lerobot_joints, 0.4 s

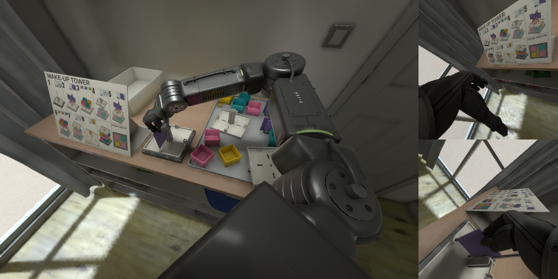R joints 102 49 -106 113 65 -48 32, 541 -125 139, 15 -8 -99, 76 65 6, 0, tips 13 34 104, 20 44 106, 5 43 104, -9 36 47, -18 35 43. L joints -25 127 30 118 88 -50 57, 504 264 248, 0 0 -100, -100 0 0, 81, tips 13 10 103, 18 -89 104, 3 -90 105, -11 -90 102, -24 -88 86. Torso joints 700. Base. Head -38 49. Camera 115 -48 527, 52 -40 -75, -61 -79 0
{"right_j1.pos": 101.9, "right_j2.pos": 49.4, "right_j3.pos": -106.3, "right_j4.pos": 113.3, "right_j5.pos": 65.3, "right_j6.pos": -47.5, "right_j7.pos": 32.4, "right_grip.pos": 0, "right_thumb_x.pos": 13.3, "right_thumb_y.pos": 33.6, "right_thumb_z.pos": 104.4, "right_index_x.pos": 20.0, "right_index_y.pos": 43.8, "right_index_z.pos": 105.9, "right_middle_x.pos": 5.2, "right_middle_y.pos": 43.2, "right_middle_z.pos": 104.3, "right_ring_x.pos": -8.7, "right_ring_y.pos": 36.3, "right_ring_z.pos": 47.2, "right_little_x.pos": -18.3, "right_little_y.pos": 34.7, "right_little_z.pos": 42.7, "left_j1.pos": -24.6, "left_j2.pos": 126.7, "left_j3.pos": 29.9, "left_j4.pos": 118.5, "left_j5.pos": 88.2, "left_j6.pos": -50.3, "left_j7.pos": 56.8, "left_grip.pos": 100, "left_thumb_x.pos": 12.7, "left_thumb_y.pos": 10.3, "left_thumb_z.pos": 103.3, "left_index_x.pos": 17.7, "left_index_y.pos": -89.0, "left_index_z.pos": 104.3, "left_middle_x.pos": 3.3, "left_middle_y.pos": -89.5, "left_middle_z.pos": 105.3, "left_ring_x.pos": -10.6, "left_ring_y.pos": -90.1, "left_ring_z.pos": 102.1, "left_little_x.pos": -23.7, "left_little_y.pos": -87.9, "left_little_z.pos": 85.7, "t1.pos": 699.7, "forward.pos": 0.0, "left.pos": 0.0, "turn_left.pos": 0.0, "pan.pos": -37.9, "tilt.pos": 48.9}

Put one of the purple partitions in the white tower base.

{"right_j1.pos": 101.8, "right_j2.pos": 49.0, "right_j3.pos": -108.5, "right_j4.pos": 113.3, "right_j5.pos": 63.2, "right_j6.pos": -45.7, "right_j7.pos": 34.1, "right_grip.pos": 0, "right_thumb_x.pos": 19.4, "right_thumb_y.pos": 77.6, "right_thumb_z.pos": 72.4, "right_index_x.pos": 13.0, "right_index_y.pos": 19.8, "right_index_z.pos": 91.9, "right_middle_x.pos": 3.2, "right_middle_y.pos": 25.2, "right_middle_z.pos": 92.2, "right_ring_x.pos": -9.0, "right_ring_y.pos": 35.7, "right_ring_z.pos": 46.9, "right_little_x.pos": -17.9, "right_little_y.pos": 34.7, "right_little_z.pos": 42.6, "left_j1.pos": -24.7, "left_j2.pos": 126.7, "left_j3.pos": 29.9, "left_j4.pos": 118.5, "left_j5.pos": 88.1, "left_j6.pos": -50.2, "left_j7.pos": 56.9, "left_grip.pos": 100, "left_thumb_x.pos": 12.6, "left_thumb_y.pos": 10.3, "left_thumb_z.pos": 103.3, "left_index_x.pos": 17.8, "left_index_y.pos": -89.0, "left_index_z.pos": 104.3, "left_middle_x.pos": 3.3, "left_middle_y.pos": -89.5, "left_middle_z.pos": 105.3, "left_ring_x.pos": -10.6, "left_ring_y.pos": -90.1, "left_ring_z.pos": 102.1, "left_little_x.pos": -23.7, "left_little_y.pos": -87.9, "left_little_z.pos": 85.7, "t1.pos": 700.3, "forward.pos": 0.0, "left.pos": 0.1, "turn_left.pos": 0.0, "pan.pos": -37.8, "tilt.pos": 48.9}
